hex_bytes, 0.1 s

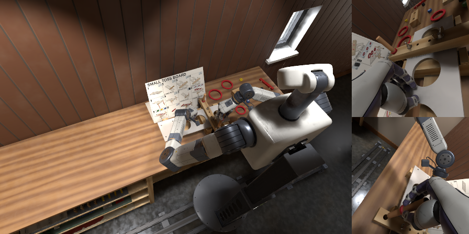R 354 1134 750, 0 100 0, -95 0 -33, 7, tips 15 35 124, 24 57 125, 6 58 125, -10 44 56, -22 42 51. L 187 1282 827, 6 99 9, -59 11 -80, 14, tips 15 -32 124, 21 -61 126, 4 -61 125, -13 -62 122, -27 -64 109. Base. Camera 1362, 5 84 55, 100 -6 0

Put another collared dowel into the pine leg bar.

8077F4837800800800FFF800800800800800800800800800800800800800800800800800800800800800CA1800800800800800800800800800800800800800800800800800800
